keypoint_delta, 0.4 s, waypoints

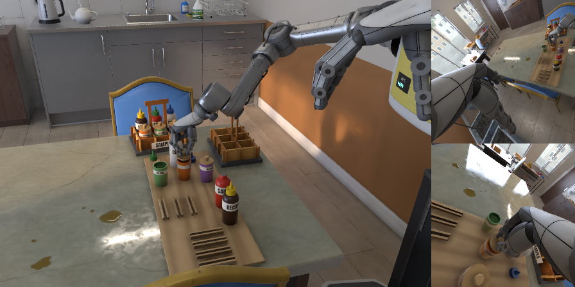R -103 642 1146, 0 100 -3, -100 0 0, 6, tips 17 38 134, 25 61 136, 6 59 134, -11 47 60. L 204 174 447, 0 100 0, 94 0 -34, 104, tips 9 10 133, 25 -112 135, 7 -113 135, -11 -113 131. Base. Camera 763, 1 47 88, 100 -1 0

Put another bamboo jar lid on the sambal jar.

R502504507490499489502499489t499512496i498490496m500499500r500500500 L500500500 B500500500
